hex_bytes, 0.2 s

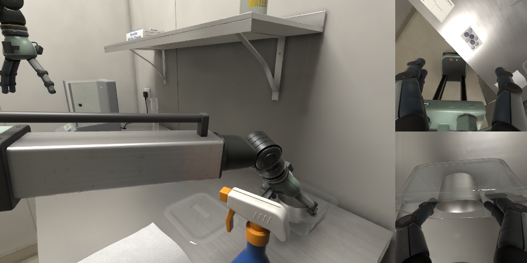R 253 350 478, 52 77 38, -59 0 81, 89, tips 0 -54 145, 12 52 147, -12 52 147. L -521 72 659, 0 100 1, 99 0 -13, 126, tips 0 75 145, 12 -74 147, -12 -74 147. Camera 397, 0 31 95, 100 0 0

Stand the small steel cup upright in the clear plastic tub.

7507FB7408008008004C4800800800800800800800800800800800800800800800000800800800800800800800800800
